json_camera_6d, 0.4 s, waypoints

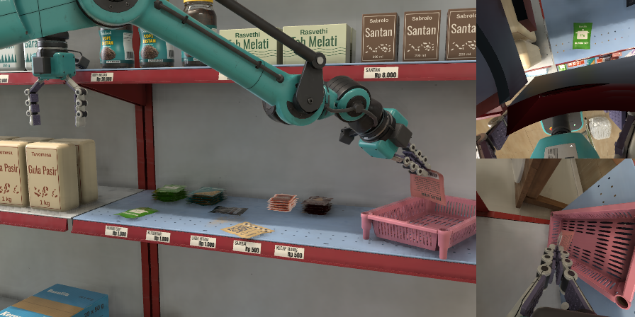R 364 18 984, 70 47 54, -46 87 -17, 1. L -410 -74 1118, 1 99 15, 93 5 -36, 116. Camera 935, -1 -99 -15
{"right": {"position": [0.364, 0.018, 0.984], "rotation": [0.550, 0.121, -0.827, -0.455, 0.873, -0.175], "gripper": 0.001}, "left": {"position": [-0.410, -0.074, 1.118], "rotation": [0.366, -0.143, 0.919, 0.931, 0.048, -0.363], "gripper": 0.116}}

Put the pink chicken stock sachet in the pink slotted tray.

{"right": {"position": [0.373, 0.055, 0.991], "rotation": [0.549, 0.123, -0.827, -0.456, 0.873, -0.173], "gripper": 0.000}, "left": {"position": [-0.410, -0.074, 1.118], "rotation": [0.366, -0.145, 0.919, 0.931, 0.047, -0.363], "gripper": 0.116}}
